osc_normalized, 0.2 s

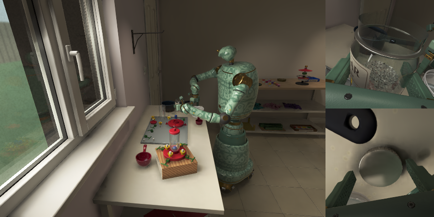R 360 -142 825, 0 0 -100, -72 -69 0, 88. L 546 57 941, 17 -96 -21, -99 -17 -1, 78. Base. Camera 754 1588 1525, -4 -93 -37, -100 5 -4

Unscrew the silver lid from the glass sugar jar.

[0.012, 0.056, 0.234, 0.015, -0.045, 0.133, -0.61, 0.000, 0.000, 0.000, 0.000, 0.000, 0.000, -0.23, 0.000, 0.000, 0.000]
